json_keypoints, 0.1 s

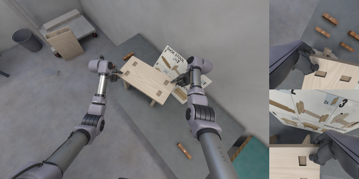R 582 -231 220, -33 80 -50, 21 -45 -87, 22, tips 15 29 124, 22 67 125, 5 66 125, -12 43 56, -28 40 51. L 607 159 222, 36 -80 -48, 17 -45 88, 22, tips 15 -32 124, 22 -69 125, 5 -68 125, -12 -43 56, -28 -40 51. Base. Camera 215 6 950, 36 4 -93, 11 -99 0
{"right": {"points": [621.8, -327.0, 280.1, 577.5, -221.5, 238.2, 586.4, -240.7, 201.8], "thumb": [15.1, 29.3, 123.5], "index": [22.2, 66.5, 125.3], "middle": [5.0, 66.1, 125.3], "ring": [-11.8, 43.3, 55.8], "little": [-27.7, 40.0, 50.6]}, "left": {"points": [564.0, 254.9, 279.3, 610.4, 149.2, 240.3, 603.1, 167.9, 203.5], "thumb": [15.0, -31.5, 123.6], "index": [22.5, -69.0, 124.9], "middle": [5.0, -68.0, 124.7], "ring": [-11.8, -43.1, 55.5], "little": [-27.7, -40.0, 50.9]}, "base": [0.0, 0.0, 0.000]}

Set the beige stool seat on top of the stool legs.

{"right": {"points": [623.0, -326.7, 277.7, 580.7, -225.2, 227.7, 586.5, -237.8, 204.6], "thumb": [18.7, 56.4, 113.5], "index": [20.2, 46.7, 118.4], "middle": [5.0, 48.3, 116.4], "ring": [-11.7, 43.4, 55.9], "little": [-27.5, 40.0, 50.5]}, "left": {"points": [564.7, 254.5, 277.2, 609.4, 152.6, 230.3, 604.7, 164.9, 206.8], "thumb": [17.5, -56.6, 114.4], "index": [21.5, -52.9, 120.0], "middle": [5.0, -49.4, 115.1], "ring": [-11.7, -43.1, 55.4], "little": [-27.5, -40.2, 50.9]}, "base": [0.0, -0.1, 0.000]}
